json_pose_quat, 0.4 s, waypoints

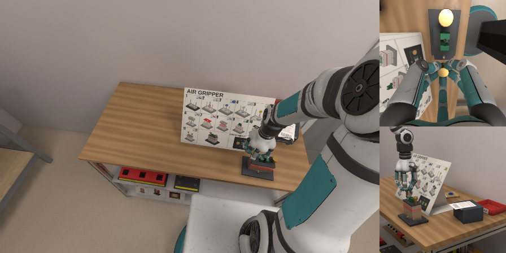R 414 -21 153, 0 0 -100, -57 82 0, 21, tips 0 -18 147, 18 -6 147, 12 15 147, -10 15 147, -16 -5 147. Base. Camera 12 198 867, 56 9 -82, 16 -99 0
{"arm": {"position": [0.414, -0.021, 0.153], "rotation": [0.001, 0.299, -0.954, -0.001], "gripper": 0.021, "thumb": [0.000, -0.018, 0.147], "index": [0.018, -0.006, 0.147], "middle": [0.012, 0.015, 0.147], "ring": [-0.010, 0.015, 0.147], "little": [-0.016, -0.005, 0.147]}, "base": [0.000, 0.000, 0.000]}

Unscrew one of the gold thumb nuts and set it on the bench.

{"arm": {"position": [0.423, 0.006, 0.150], "rotation": [0.002, -0.093, -0.996, 0.000], "gripper": 0.006, "thumb": [0.000, -0.011, 0.144], "index": [0.008, -0.005, 0.143], "middle": [0.005, 0.008, 0.143], "ring": [-0.004, 0.009, 0.142], "little": [-0.011, -0.004, 0.144]}}
